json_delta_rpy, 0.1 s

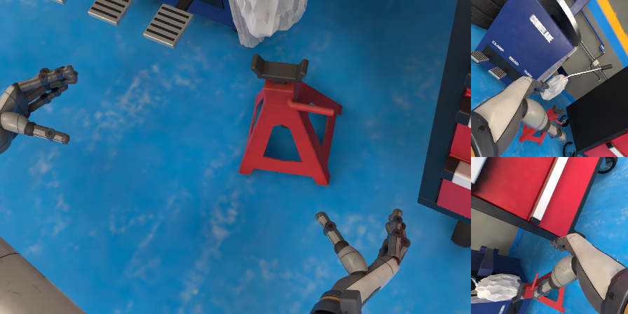R 457 -143 361, 78 61 -13, 53 -76 -36, 96, tips 15 -12 123, 21 106 124, 4 106 125, -13 107 122, -28 104 102. L 411 344 422, 49 -87 -6, -87 -49 -3, 96, tips 15 12 123, 21 -106 124, 4 -106 125, -13 -107 122, -28 -104 102. Camera 83 -305 1441, 32 31 -89, 47 -87 -14

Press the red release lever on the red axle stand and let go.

{"right": {"position": {"x": 10.0, "y": 16.5, "z": -12.9}, "rotation": {"roll": -0.6, "pitch": 0.8, "yaw": 1.3}}}
